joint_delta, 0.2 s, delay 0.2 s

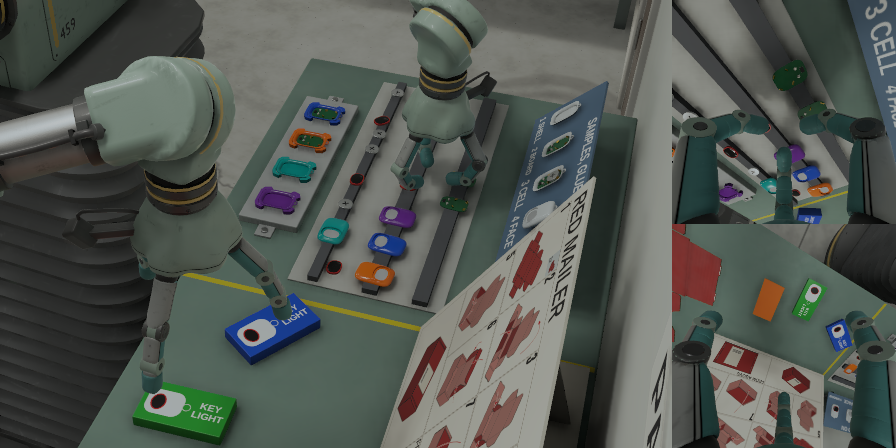R joints 114 64 -99 96 -123 126 78, 464 -411 220, 0 0 -100, 0 100 0, 142, tips 0 -82 147, 71 41 147, -71 41 147. L joints 83 22 -90 82 -129 105 28, 553 101 28, -1 0 -100, 100 1 -1, 38, tips 0 27 132, 23 -13 133, -23 -13 133. Torso joints 294. Camera 821 -1009 946, -26 70 -66, 93 36 2

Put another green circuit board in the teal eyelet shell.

R501500500501500501501500 L499444493362515475425501t500500500i500500500m500500500
